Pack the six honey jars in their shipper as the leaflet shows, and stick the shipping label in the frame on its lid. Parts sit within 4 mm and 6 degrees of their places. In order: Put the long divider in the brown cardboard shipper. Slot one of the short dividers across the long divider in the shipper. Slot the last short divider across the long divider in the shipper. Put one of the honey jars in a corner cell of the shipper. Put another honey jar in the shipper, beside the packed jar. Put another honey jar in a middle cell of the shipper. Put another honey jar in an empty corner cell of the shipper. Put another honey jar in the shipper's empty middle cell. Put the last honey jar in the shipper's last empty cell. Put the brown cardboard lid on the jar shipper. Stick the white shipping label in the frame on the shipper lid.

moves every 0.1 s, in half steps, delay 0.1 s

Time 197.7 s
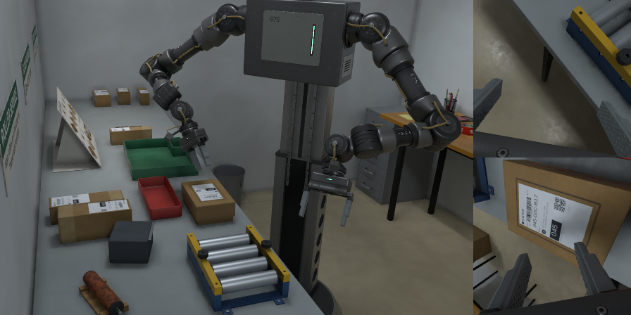C521 R478657638540582460442557559050e423590721 L567657546476582447411504546110e654599584

R495496506500496500500e488484501
R485490512499494502500e475464500
R476486521499494502500e463444501
R469482529499494502500e459428506
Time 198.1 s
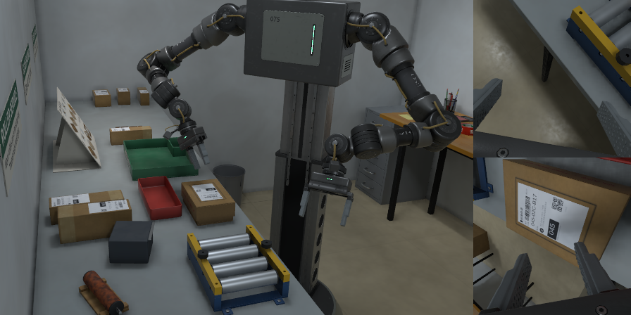C521 R475656640541582461440557556050e418583721 L567657546476582447411504546110e654599584

R460478538500494500500e460416513
R451476547502496501500e463408519
R448474552502500501500e470408527
R450470553500504500500e480410535
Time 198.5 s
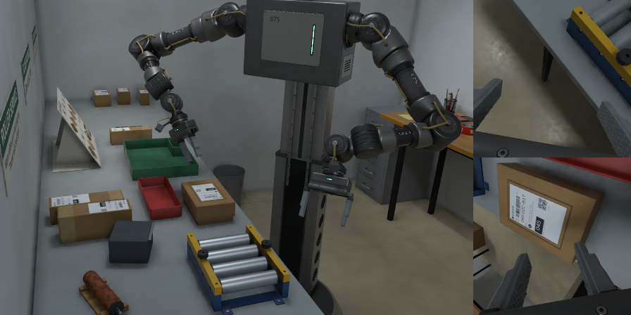C521 R466651649541583462438556555050e411565725 L567657546476582447411504546110e654599584

R459472549499506497500e489422539
R464474542499508497500e497436537
R474480532499508497500e500454530
R484486521
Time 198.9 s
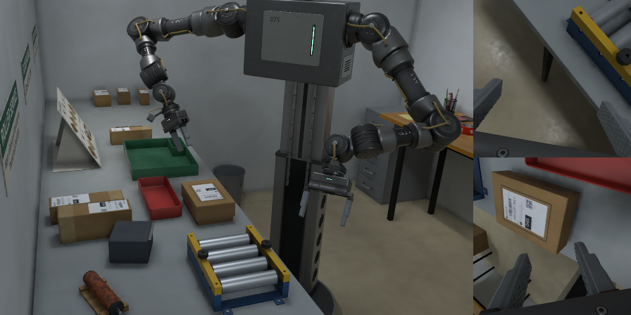C521 R458645658540582460442557558050e409551732 L567657546476582447411504546110e654599584

hold
hold
hold
hold
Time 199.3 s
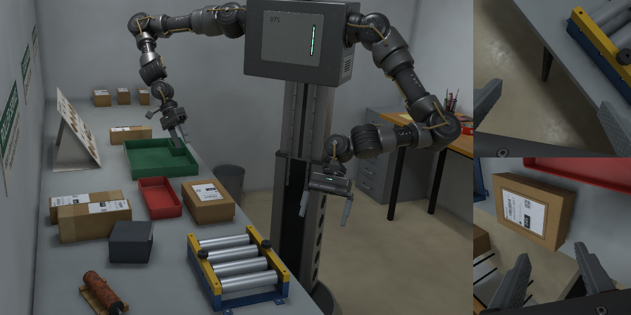C521 R458645659540582459442557558050e410549733 L567657546476582447411504546110e654599584

hold
hold
R500498500
R500496500
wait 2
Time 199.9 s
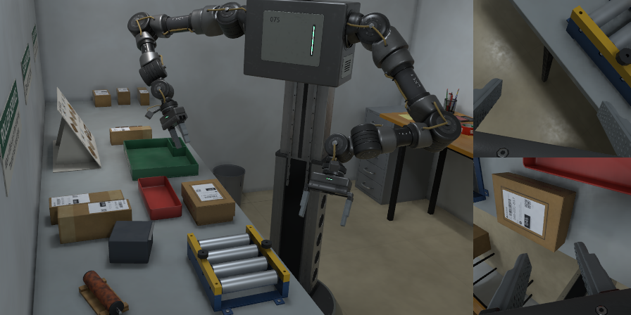C521 R458644659540582459442557558050e410549734 L567657546476582447411504546110e654599584

R499498502500500500540
R497498501500500500540
R498500499500500500540
R500500500500500500540
R502500501500500500532
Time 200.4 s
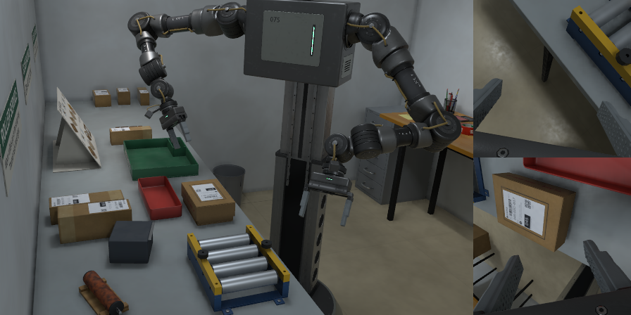C521 R457644660540582459442557558077e410549734 L567657546476582447411504546110e654599584

hold
R500500500
hold
hold
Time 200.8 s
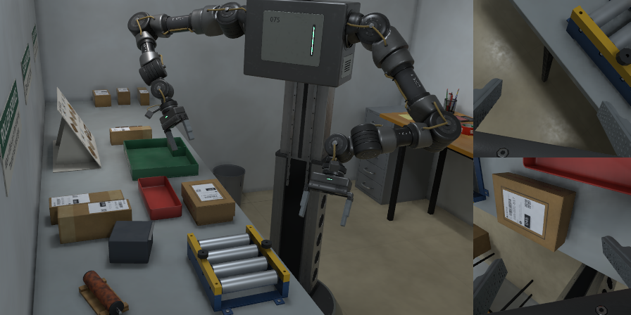C521 R457644660540582459442557559109e410549734 L567657546476582447411504546110e654599584

hold
hold
hold
hold
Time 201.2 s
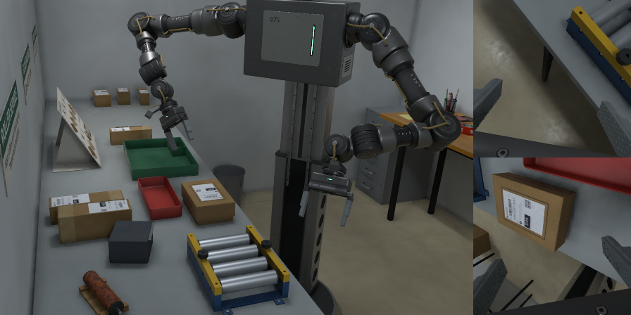C521 R457644660540582459442557559109e410549734 L567657546476582447411504546110e654599584

hold
hold
hold
hold
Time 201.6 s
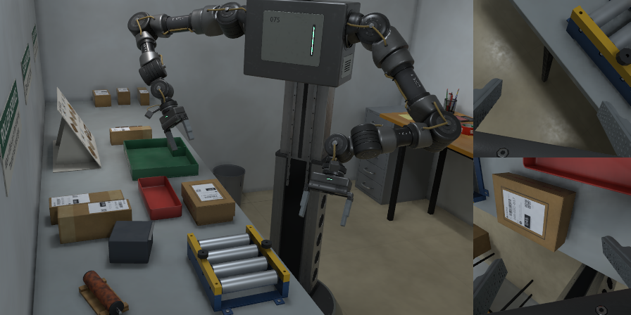C521 R457644660540582459442557558109e410549734 L567657546476582447411504546110e654599584

done
